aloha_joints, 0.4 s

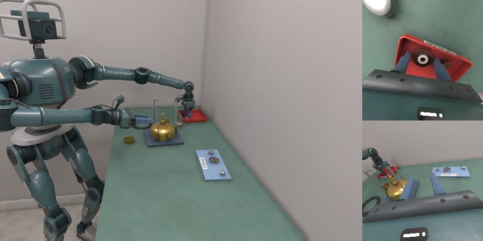R joints 89 25 -103 98 -3 -19 -85, 561 97 202, 58 79 -21, 81 -59 0, 40. L joints 83 52 -110 23 -68 76 -161, 494 629 18, 0 0 -100, -77 64 0, 58. Torso joints 407. Base. Camera 1127 -662 590, -43 82 -38, 88 48 4
[1.449, 0.914, -1.922, 0.407, -1.178, 1.331, -2.811, 0.53, 1.550, 0.434, -1.789, 1.712, -0.059, -0.340, -1.488, 0.36, 0.407, 0.000, 0.000, 0.000]

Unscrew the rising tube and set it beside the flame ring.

[1.499, 0.944, -1.933, 0.464, -1.204, 1.350, -2.783, 0.53, 1.550, 0.435, -1.789, 1.714, -0.060, -0.340, -1.489, 0.36, 0.407, 0.000, 0.000, 0.000]
